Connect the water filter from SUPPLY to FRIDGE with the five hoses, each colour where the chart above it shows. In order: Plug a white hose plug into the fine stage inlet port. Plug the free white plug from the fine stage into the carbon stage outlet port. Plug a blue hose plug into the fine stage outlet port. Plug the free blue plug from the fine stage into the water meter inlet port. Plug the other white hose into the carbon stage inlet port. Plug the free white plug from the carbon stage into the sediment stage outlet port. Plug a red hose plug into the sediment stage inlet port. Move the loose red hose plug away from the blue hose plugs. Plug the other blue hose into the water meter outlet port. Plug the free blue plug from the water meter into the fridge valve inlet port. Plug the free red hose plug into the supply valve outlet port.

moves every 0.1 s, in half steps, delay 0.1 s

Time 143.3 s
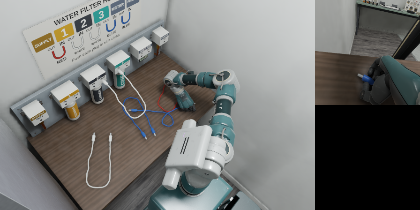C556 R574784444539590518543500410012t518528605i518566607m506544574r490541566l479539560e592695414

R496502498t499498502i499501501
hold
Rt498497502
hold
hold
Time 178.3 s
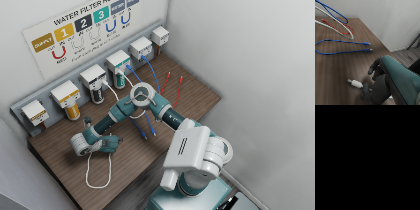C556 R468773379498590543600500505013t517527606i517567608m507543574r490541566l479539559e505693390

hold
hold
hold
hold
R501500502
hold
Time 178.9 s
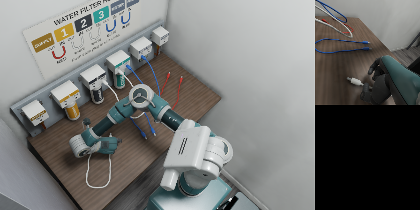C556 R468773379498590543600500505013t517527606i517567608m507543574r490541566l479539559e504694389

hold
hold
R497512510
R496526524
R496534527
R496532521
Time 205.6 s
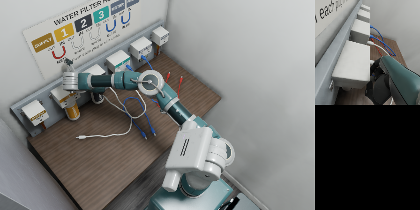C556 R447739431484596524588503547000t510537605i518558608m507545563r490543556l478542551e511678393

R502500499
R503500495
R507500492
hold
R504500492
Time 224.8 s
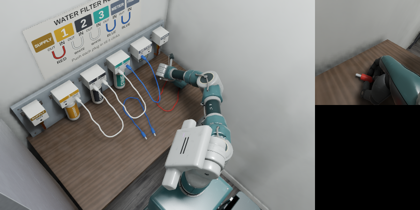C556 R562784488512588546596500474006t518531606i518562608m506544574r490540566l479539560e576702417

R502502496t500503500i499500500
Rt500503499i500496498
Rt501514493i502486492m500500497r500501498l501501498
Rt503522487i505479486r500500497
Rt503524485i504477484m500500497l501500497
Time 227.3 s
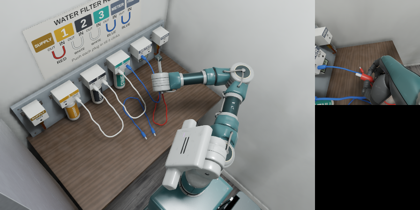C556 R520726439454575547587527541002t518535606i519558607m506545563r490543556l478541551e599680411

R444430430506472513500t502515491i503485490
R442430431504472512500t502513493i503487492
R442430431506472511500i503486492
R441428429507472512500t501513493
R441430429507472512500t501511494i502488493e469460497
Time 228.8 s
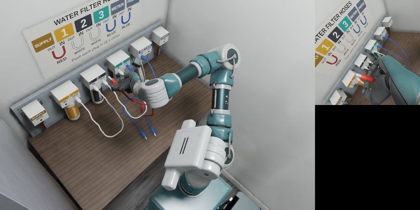C556 R474672387413548508527535590003t517534606i518558608m506546562r490544556l478542551e573653407

R448480447505476503500t501511494i502488493
R454508458505478496500t502512494i503487493
R458544470504482489500
R462570482505484483500t501511494i502488493
R463592489505490481500e458518505
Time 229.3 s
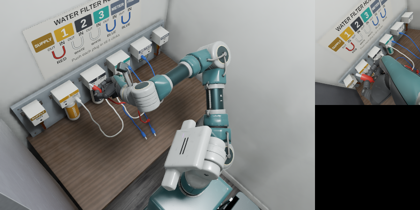C556 R462670375413548493509531595002t518534606i518558608m506545563r490544556l478542551e562650406

R465602497503498478500
R463602504501508476500t502512494i503487492
R458600511499516473500
R452596520500526472500t502511495i503488493
R450596527500534472500t502512494i503487492
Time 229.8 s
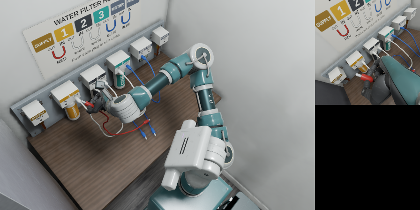C556 R452695376424565494515527595002t518534606i518558608m506545563r490544556l478542551e547655405

R448594531500538472500
R447594532498540471500i498488493
R445592534498540471500t502514493i502486492
R447590532499540473500t502516491i503484490
R452584530500536474500t503519489i504482488
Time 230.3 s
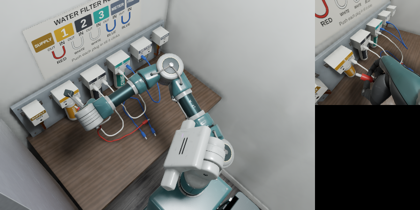C556 R439720385444582514550521584002t517534606i518558608m506545563r490544556l478542551e522663397

R457574527500532477500t504521487i504480485
R466556522501524482500t504523485i504478483
R476540514501518489500t504524485
R488520507501510494500
Rt503520488i504480486m500501499l501500500
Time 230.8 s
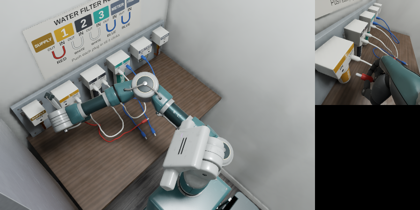C556 R430737392465590525572509568001t517535605i519557607m506545563r490544556l478542551e505676386

Rt503516491i503484490m500501498r500501499l500500499
Rt502512494i502488493
Rt503510495i502489494r500500499l500500499
R500500497m500500501l501500500
hold
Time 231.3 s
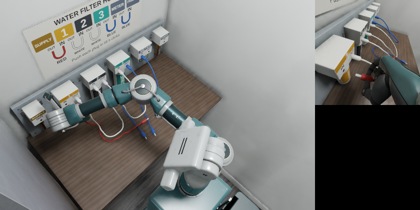C556 R430738393466591525574509567002t517535606i521558608m506546561r490544555l477542550e504677385

hold
hold
hold
hold
hold
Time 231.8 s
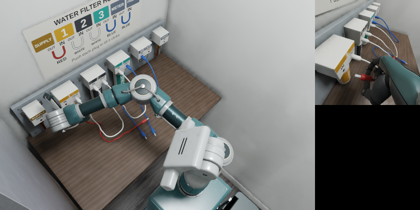C556 R430738393466591525574509567002t517534606i522558608m506546562r490544555l478542550e504677385

R497500502497504500500e494518499
R492500506493508501500t503511495i499488493r500500501l500499501e496526501
R489502509490508500500e494528499
R489500509490508503500e494524499
R489500509490508503500i495488492e492520496
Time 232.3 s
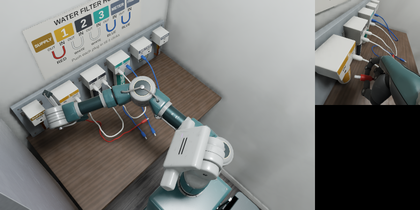C556 R428739394467592523576512564002t517534606i526557608m506546562r490544556l478542551e503680385

R490500510491510502500e492520493
R491500507491508502500e489522493
R494500505493506501500t505511494e493522495
R497500502
hold
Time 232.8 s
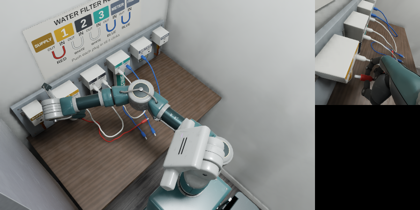C556 R426739396467593517580518557002t518534606i523557608m506546562r490544556l478542551e502685385

hold
hold
R493502503
R487502510501498502500
R484500512
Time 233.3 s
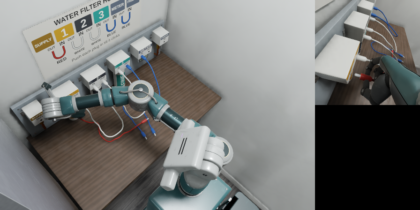C556 R425739397467593517580518557003t519534606i523557608m506546562r490544556l478542551e501685384

R489496512
hold
Rt504514493i499485490
Rt504517491i499483488
R500496500t505519489i501481487
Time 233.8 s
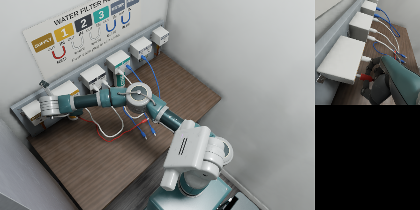C556 R423739399466593517580518558003t519534606i522557608m506546562r490544556l478542551e500686382

Rt505522487i504481487
Rt505524485i505479485
Rt505525484i506479484
R504498502502500499500
R505498503504494499500i505479484
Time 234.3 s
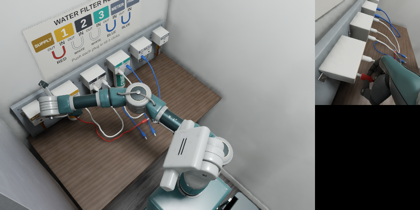C556 R422739399466593517579518558002t519534606i519557607m506546562r490544556l478542551e500686382

R507498505507488497500
R506498508509484495500
R506496508509484495500e505504509
hold
hold
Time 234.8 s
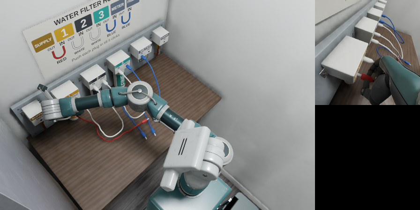C556 R423739399467593519572512568002t519534606i519557607m506546562r490544556l478542551e501685384

hold
R498498507500502500500
R495498509500504500500
R492498512500508500500
R493498513500510500500
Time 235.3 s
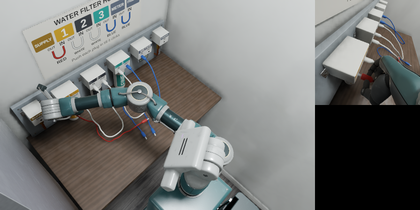C556 R422739400468593519573512567002t519534606i519557607m506546562r490544556l478542551e501686383

R493498513500510500500
R492496516500510500500
R491496517500510500500
R489498519500510500500
R488498520t503523484i505478483
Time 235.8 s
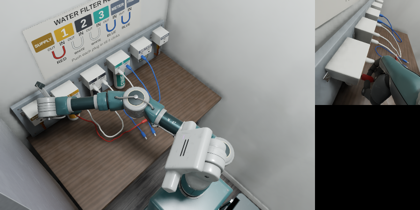C556 R421739401470593520578512562002t517535605i518557607m506546562r490544556l478542551e497687379

R488498520
hold
hold
hold
R501498507
R504498502
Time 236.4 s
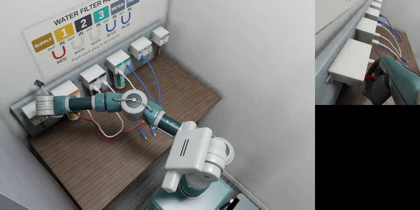C556 R420739402470593521579512560001t514536605i519558607m506546562r490544556l478542551e495688376

R506498501
R506498498
R507498497
hold
hold
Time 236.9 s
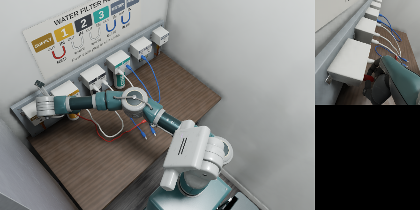C556 R420739402470593521579512560001t515536605i519558607m506546562r490544556l478542551e497687378

R506498498
Rt504518490i504482489
R503498500t501506497i501493497
Rt500499500i501500500
Rt500499500i500501500
R507500497t500498499i500501499
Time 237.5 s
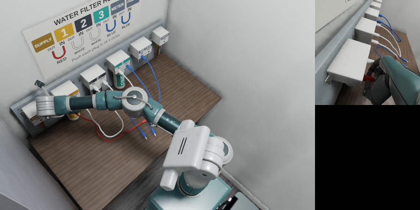C556 R420739402470593521579512560003t515534606i519559609m506546562r490544556l478542551e497687378

R517496486t500498500i499501499
R530490476t500494500i499505499m500499502r500499501l500499501
R541480468500502500500t501492501i499508499m500498506r500500503
R553476463500508500500t502494501i499507500m500498507r500499505l501498505
R573492467498520501500t502498500i500503500m500498508r500496505l501499504e534478539
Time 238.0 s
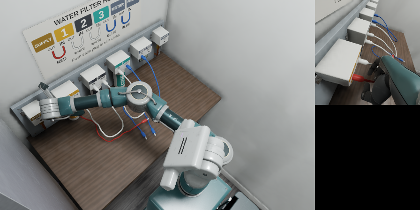C556 R427737398470593521580512560013t516527606i518566607m506544566r490543558l478541552e500685383

R594516476497534502500t501501500m500500506r500498506e542468543
R607532484496544501500m500500505r500500503l501499503e545464541
R610536484496548501500r500501503l501499503e543462535
R612538483496548501500r500500502e546462532
R610538484496550501500l500500502e549476535
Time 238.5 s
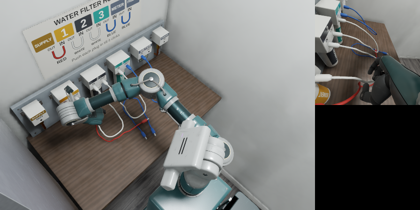C556 R451742393476593528594514532014t517527606i518567607m506543574r490541564l479539558e511677393

R610538487494550499500e550498540
R609540489496548498500r500499501e549494535
R607542494499548496500e549496533
R607542496501548492500e545506531
R604544502503548488500
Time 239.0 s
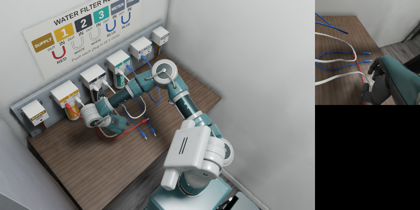C556 R478751391489593534599514492013t517527606i518567607m506543574r490540566l479539559e523673402

R603546507503546485500
R598546511505544483500
R591546514505542483500
R568546525504536486500
R544548536504528489500
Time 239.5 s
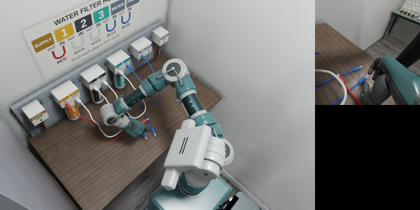C556 R503763394515592537590503456013t517527606i518567607m506543574r490540566l479539559e535679410

R516546549504520492500e513542510
R495544555501512494500
R480536552500506497500
R475528543
R482516525
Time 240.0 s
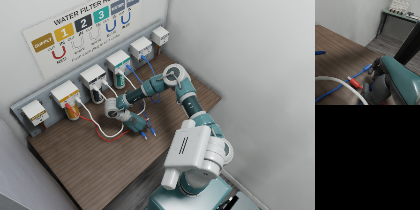C556 R505774406525590535583499444013t517527606i518567607m506543574r490540566l479539559e537688412

hold
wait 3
R499498498
hold
R499498498t501499500
hold
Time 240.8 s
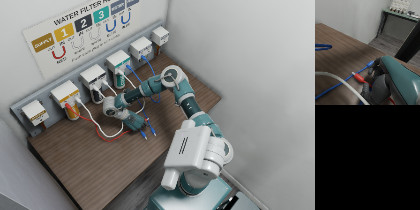C556 R504775409525590536583499445014t517527606i518567607m506543574r490540566l479539559e535690411

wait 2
R508508504501506502500
R517518509500512503500
R523524513498514501500
R519524511498512501500t500501500
R512524506
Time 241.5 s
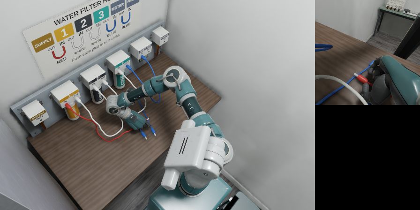C556 R507779411526591533579500439014t518526606i518567607m506543574r490540566l479539559e538692412

R507522502500504503500
R504522499
R503520500
R502512499
R502504499
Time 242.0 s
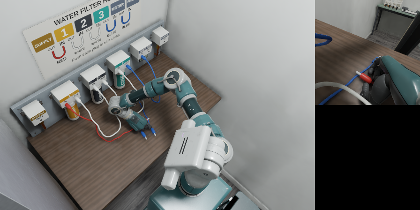C556 R508784412526591532577500437013t518527606i518567607m506543574r490540566l479539559e539695412

Rt499499500
Ri499500501
Rt499499501
hold
hold
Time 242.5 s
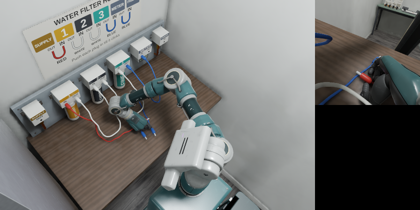C556 R508784412526591532577501437013t517527606i517567607m506543574r490540566l479539559e539696413

R500502497
Rt500503500i500497500
R502498499t500505500i501495500
R503494500
Ri501495500
Rt500502500i500495500
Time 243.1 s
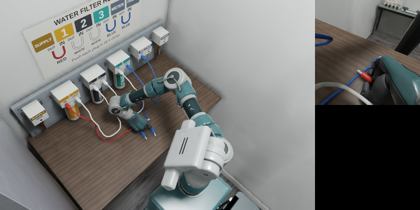C556 R508784412526591532577501437008t517530606i518563608m506543574r490540566l479539559e539695413

Rt500497500i500498500
R500498497t501505497i501494497m500500499r500501499l500501499
Rt501513494i502488493m500500497r500500497l501501498
R502494496t502518491i503484490l501500497
R503476490502502499500i503485491m500500497r500500497l501500497
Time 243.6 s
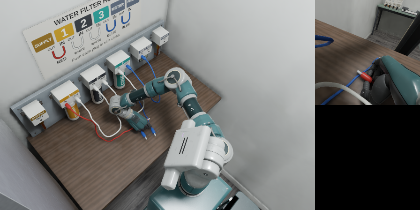C556 R509784412526591532577501437004t518532605i518559607m506543573r490540565l479539558e540695413

R504460479502506499500i503485492m500500497r500500497
R510454451499516498500t501515493m500500497l500500498
R516458423499526498500m500500497r500500497l500500498
R513466408499534498500t502515493i503483490m500500497l500500498
R502476406500540500500m500500497r500500497l500501498e510490503
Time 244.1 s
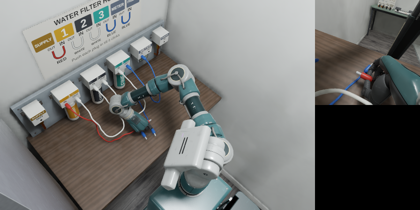C556 R511776404530591530571500429001t517535605i519559608m506543568r491540561l479539555e543691414

R489486412500550500500
R477494416499556498500t502515492m500500497r499501497l500501498
R469500420497560500500
R466504422498560501500
R466504422500562500500m500501499r500501499l500501499
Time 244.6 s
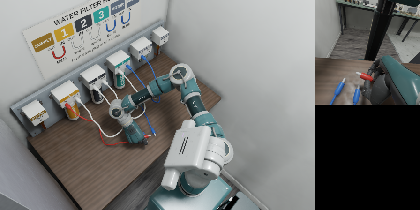C556 R508772382540591515536500407001t517535605i518559608m506543564r490541558l479541552e544691414

R466504425500562500500
R465504433498558501500
R464506442498552501500m500501499r500501499
R464506452498544501500
R468506459500538500500
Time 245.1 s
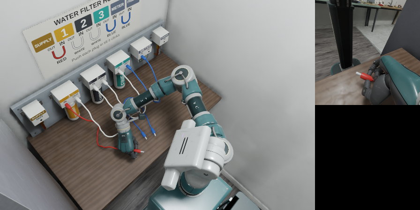C556 R499773365542591495488500401001t517535604i518559608m506544563r490542557l478542551e546694415

R467506465501536502500
R467506468501536502500
R465506469498536501500
R463508470498536501500
R461508470500536500500
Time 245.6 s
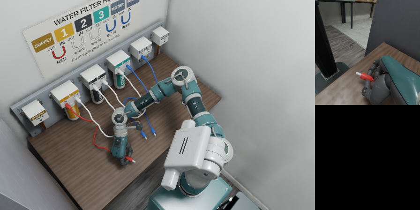C556 R491774356538591482457500409002t517535604i518559608m506545562r490543556l478542551e546695415

R461508470501534502500
R462506469501534502500
R463506470501536502500
R463508470500536500500
R462508472498534501500
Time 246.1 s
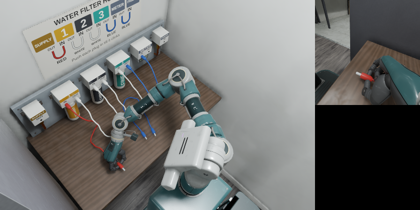C556 R481776348531591471432500426002t517535604i518559608m506545562r490543556l478542551e544695414

R462508472501534502500
R467508475501532502500
R477512477500524500500
R486518486500514500500
R491524492501508502500
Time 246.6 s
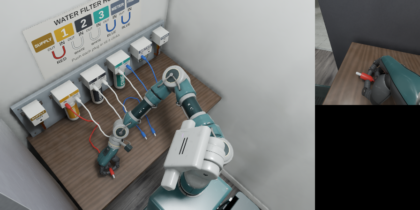C556 R472779342522591464415500447002t517535604i518559608m506545562r490543556l478542551e537691412

R495524494
R498514494
R499504496
hold
hold
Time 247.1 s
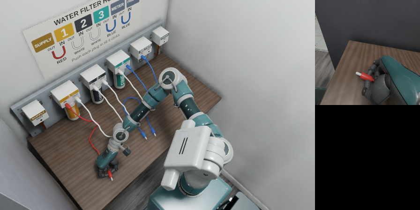C556 R470783341520591463413499450002t517535604i518559608m506545562r490543556l478542551e534693411

R499504498t502515493m500500501
R499508498t502509496i502489493m500499503r500499502l500499501
Rt501499501i500500497m500499506r500498507l501499503
R502500499t501492502i499508499m500498508r500498508l501498507
R503480500t500491503i499508499m500500506r500499508
R505460503t500491502i499508500m500501504r500500505
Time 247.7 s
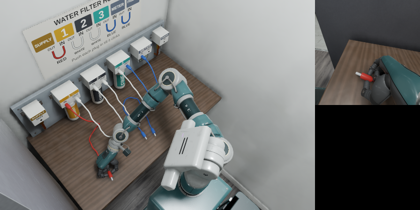C556 R470784341520591463413499450007t518531606i518563607m506543569r490540563l479540556e534693410

R515450516t500497500i500503500m500500504l500500502
R531458532499502498500t500500499l500500502
R551472557499504498500i500499500
R567484574m500500501
R576490585499504498500
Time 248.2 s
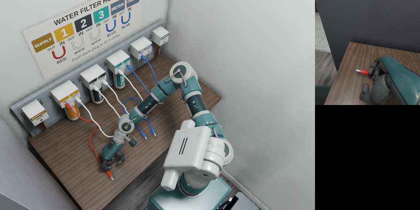C556 R478774350520591463412499452014t517526606i517568607m506543574r490540567l479539559e545687414

R574490587499504498500
R571492589
R570496590502504499500
R566500593
R565500594499504498500
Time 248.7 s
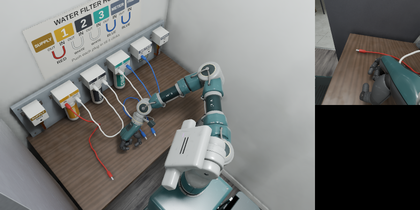C556 R496773372519590462411499455014t517526606i517567607m506543574r490540567l479539560e574689418

R562502597499504498500
R559504596
R555504594500502497500
R550502588500502497500
R543502573
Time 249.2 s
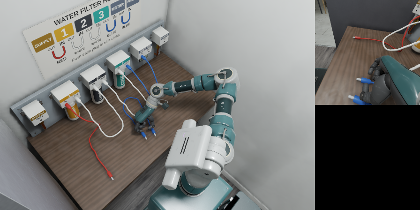C556 R511774397518590460409500458014t517526606i517567607m506543574r490540567l479539560e592692415

R532500556500502500500
R519500531
R506498511
R500498497502500499500
hold
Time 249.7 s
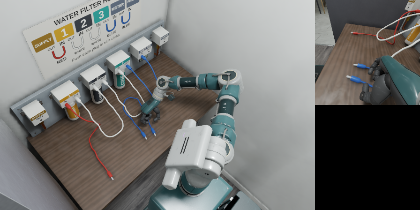C556 R517774407518590460409500459014t517526606i517567607m506543574r490540567l479539560e596693413

hold
hold
R503512482500498500500
R507524467500496500500
R512532460502496499500
R509530467503496500500
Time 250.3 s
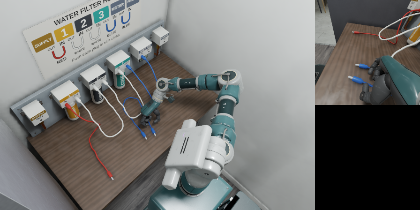C556 R518776404519590460409500458014t517526606i517567607m506543574r490540567l479539560e596694413

R507528477
R503526485
R503524490
R502520493
R501512494
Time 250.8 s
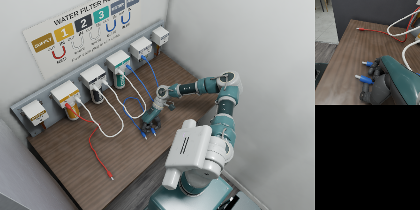C556 R519783399519590461410500456014t517526606i517567607m506543574r490540567l479539560e596696413

hold
Ri500500501
R500504497
hold
Rt499501501
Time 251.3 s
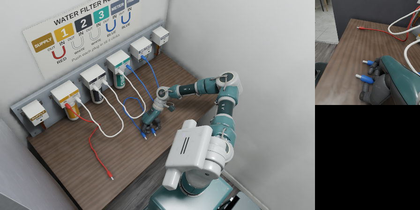C556 R519784399519590462410500456014t518526606i518567607m506543574r490540567l479539560e595697413

hold
Rt499503501i500497501
Rt499505500i500495500
hold
Ri500495500
